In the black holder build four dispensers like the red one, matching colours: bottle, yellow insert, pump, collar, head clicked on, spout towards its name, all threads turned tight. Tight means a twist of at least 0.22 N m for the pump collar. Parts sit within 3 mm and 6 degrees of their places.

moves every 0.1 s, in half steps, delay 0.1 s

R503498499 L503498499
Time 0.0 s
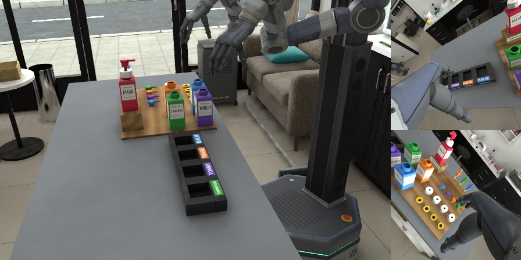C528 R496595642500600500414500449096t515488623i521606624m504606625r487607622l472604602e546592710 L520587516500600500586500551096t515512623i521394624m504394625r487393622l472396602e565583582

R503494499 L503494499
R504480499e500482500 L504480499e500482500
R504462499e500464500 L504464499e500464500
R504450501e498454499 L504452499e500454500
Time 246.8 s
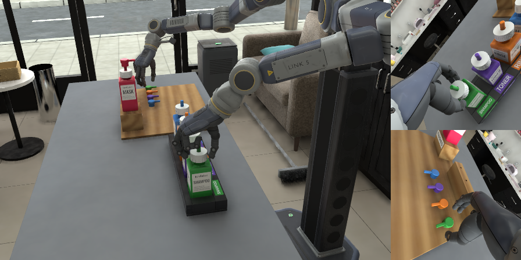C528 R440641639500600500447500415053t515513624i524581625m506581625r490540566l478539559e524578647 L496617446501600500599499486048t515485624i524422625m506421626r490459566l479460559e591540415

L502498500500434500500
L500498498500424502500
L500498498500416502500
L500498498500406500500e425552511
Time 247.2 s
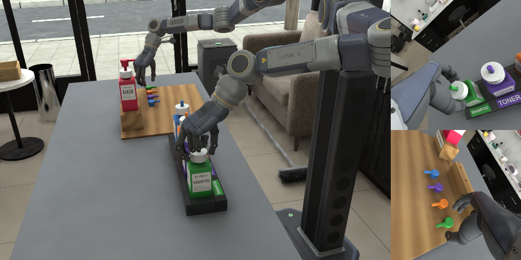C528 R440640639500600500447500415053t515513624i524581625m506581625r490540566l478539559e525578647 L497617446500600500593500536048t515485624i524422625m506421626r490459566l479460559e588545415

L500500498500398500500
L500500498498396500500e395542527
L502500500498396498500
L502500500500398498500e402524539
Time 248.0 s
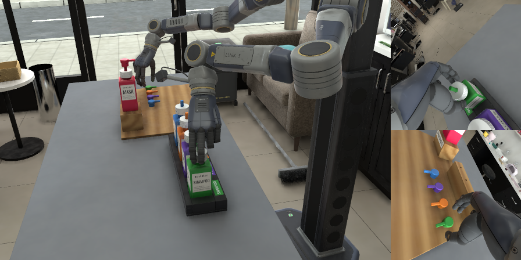C528 R440641639500600500447500415053t515513624i524581625m506581625r490540566l478539559e524578647 L496617446500600500500500600048t515485624i524422625m506421626r490459566l479460559e557558424

hold
hold
L502500500500504500500t500495500i500505500m500506500
L502500500500506500500
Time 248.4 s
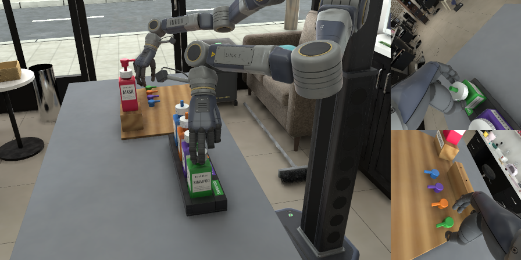C528 R440640639500600500447500415053t515513624i524581625m506581625r490540566l478539559e524578647 L496617446500600500501500600048t515485624i524422625m506421626r490459566l479460559e556558424

L502500500500510500500t500495500i500505500m500506500
L504500500500518500500t500496500i500505500m500506500
L504500498500532500500t499501500i500505500m500503500
L502500498500548500500t499499500i499500500e535476480
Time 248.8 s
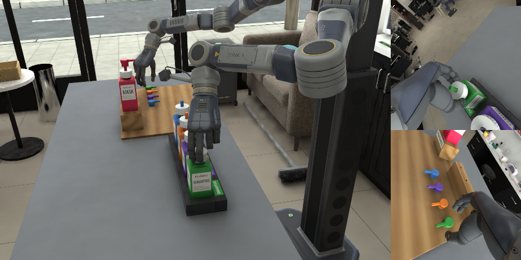C528 R440641639500600500447500415053t515513624i524581625m506581625r490540566l478539559e524578647 L496617446500600500513500599037t516481625i524429626m506428626r490459566l479460559e558558423

L502502498502572500500t500491498i499502499m500504498r500500499l500500499
L502502498502590500500t500482496i499506498m500507497r500500497l500500497e584464468
L504500500502598502500t501478495i499510498m500509497l501500497e591458474
L504500500500600502500t500480495r500500497
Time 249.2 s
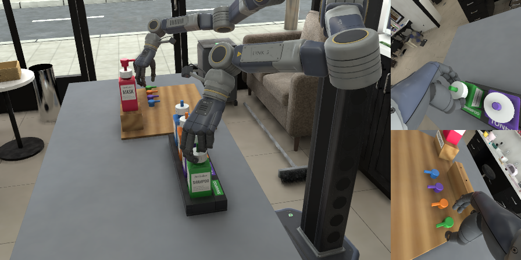C528 R440640639500600500447500415053t515513624i524581625m506581625r490540566l478539559e525578647 L496617446501600500564499577035t516479624i524429625m506430625r490459564l478460557e570551417

L504500500500598502500t500480495i499510498m500510497r500500497l501499498e579452488
L504500500502594500500l500500498
L502500498502576500500i499511498r500500497l500500498e526434501
L502500498502556502500l500500498e496430508
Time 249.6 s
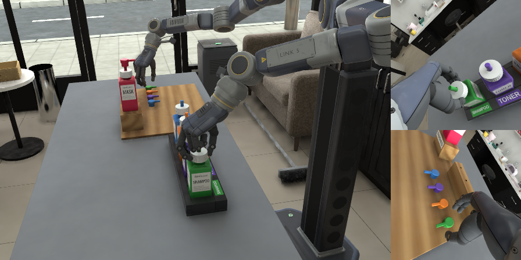C528 R440640639500600500447500415053t515513624i524581625m506581625r490540566l478539559e524578646 L496617446501600500599499516034t516479624i524429625m507429625r491459561l479460555e587540415

L502500498502544500500r499499497l500499498
L502500498500542500500
L500500498500542500500e512524495
L502500498500548500500t500484497i499509498m499508498r500499498l500499498
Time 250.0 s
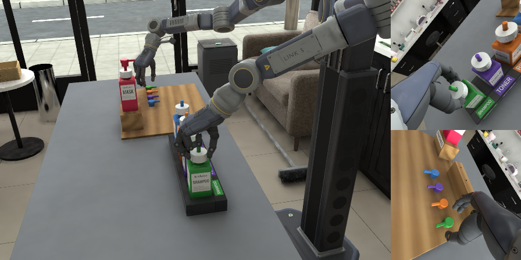C528 R440641639500600500447500415053t515513624i524581625m506581625r490540566l478539559e524578647 L496618446500600500598500482034t516479624i524429625m507430625r490459558l478459553e586528416

L502500498500554500500t500487497i499507498m499507498
L502500500500556500500t500485497i499508498r500499499
L502500500500564500500t500486497i499507498r500499499
L502500500500584500500m500506498e462560504
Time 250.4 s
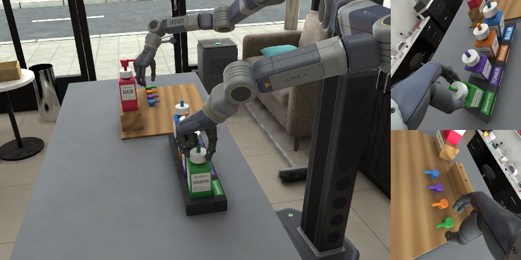C528 R440640639500600500447500415053t515513624i524581625m506581625r490540566l478539559e524578647 L496618446500600500584500445035t516479624i524429625m506430625r490458556l478458551e590543415

L502500500500598500500t499486497i499507499
L502500500500602502500t500484497i499508499m500507498e413524512
L502500500500602502500t500482496i499509498m500508498
L502500500498602500500t500480495i499510497m500509497e397496525
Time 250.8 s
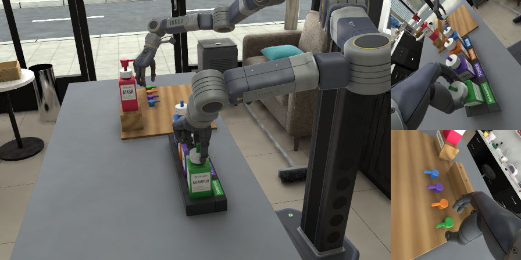C528 R440640639500600500447500415053t515513624i524581625m506581625r490540566l478539559e524578647 L496618446500600501528501404035t516479624i524429625m506430625r490457556l478458551e578554416

L502502500498602500500
L502500498498602500500i499510498e400484539
L502500498498582500500
L502498498498544500500
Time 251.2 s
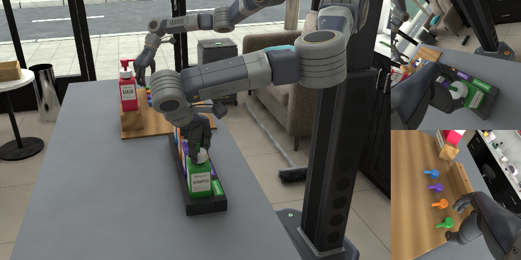C528 R440640639500600500447500415053t515513624i524581625m506581625r490540566l478539559e525578647 L496618446500600501455501411034t516479624i524429625m506430625r490457555l478458551e557553422

hold
hold
L504500498
hold
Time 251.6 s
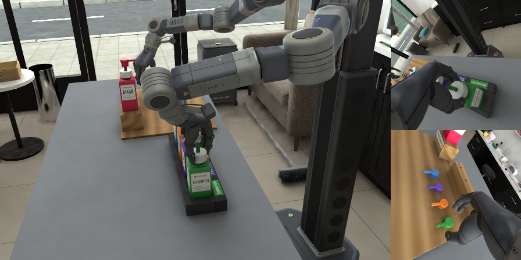C528 R440640639500600500447500415053t515513624i524581625m506581625r490540566l478539559e525578647 L496618446500600501445501416034t516479624i524429625m506430625r490457555l478458551e552552425

hold
L502498500498494500500t500489498i499506499m500505499
L502496498498486500500t500499500i500501500m500501500
L502496498500470500500t500501500i500499500m500499500
L504498500500452500500t500502500i500497500m500497500e539504482
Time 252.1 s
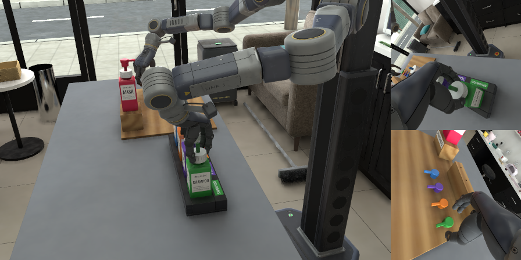C528 R440641639500600500447500415053t515513624i524581625m506581625r490540566l478539559e525578647 L496617446500600500450500414036t515480624i524429625m506429626r490457555l478458551e553552424

L504500498500428500500t501503500i500496500m500496500
L504500498500408502500t501505500i500495500m500494500r500501502l500501501e586506468
L504500500500400502500t500503500i500496500r500501504l500502504
L502498500500398500500r500502507l500501503e597498479
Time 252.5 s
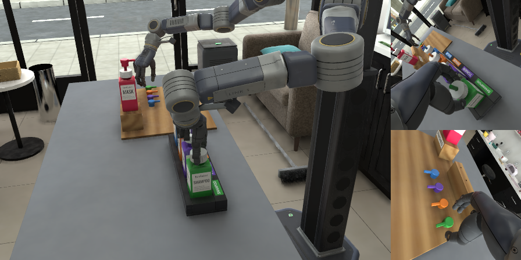C528 R440641639500600500447500415053t515513624i524581625m506581625r490540566l478539559e525578647 L496618446500600500499500400044t516484624i524424625m506424626r490458556l478458551e567553419

L502498500502398500500l501501505
L502498500500400502500e579470490
L502498500500412502500r500500502l500500503
Re498498498 L502498500500426502500r500500502l500500502e522430497
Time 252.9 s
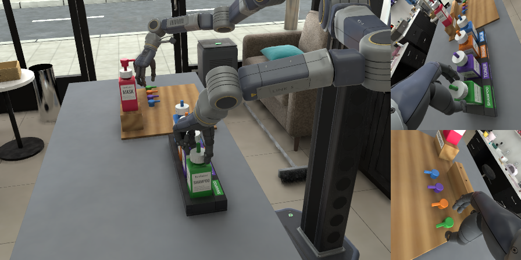C528 R440640639500600500447500415053t515513624i524581625m506581625r490540566l478539559e524578647 L496618446501600500568499427048t516485624i524422625m506421626r490460563l479460556e586550415

L502500500500432500500r500500502l500500502e494404502
L502500500500442500500r500500502
L500498502502454502500
L502498502502458502500e475448511
